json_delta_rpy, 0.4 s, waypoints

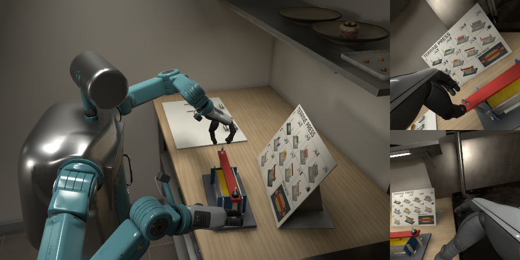R 420 -302 270, 20 74 -64, 97 -26 0, 96, tips 15 -12 123, 24 105 124, 6 106 125. L 493 173 193, 0 0 -100, -99 -16 0, 34, tips 15 -22 124, 24 -71 126, 6 -71 125. Base. Camera 343 -970 893, 4 87 -50, 100 -5 0

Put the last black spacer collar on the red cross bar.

{"right": {"position": {"x": 0.2, "y": 0.1, "z": -0.1}, "thumb": {"thumb_x": -0.1, "thumb_y": 0.1, "thumb_z": 0.0}, "index": {"index_x": 0.1, "index_y": 0.0, "index_z": 0.0}, "middle": {"middle_x": -0.1, "middle_y": 0.0, "middle_z": 0.0}}, "left": {"position": {"x": -12.1, "y": 152.9, "z": -26.8}, "rotation": {"roll": 0.5, "pitch": 0.2, "yaw": 12.1}, "thumb": {"thumb_x": 0.2, "thumb_y": -0.3, "thumb_z": 0.0}, "index": {"index_x": 0.0, "index_y": -0.1, "index_z": 0.0}, "middle": {"middle_x": 0.0, "middle_y": -0.1, "middle_z": 0.0}}}
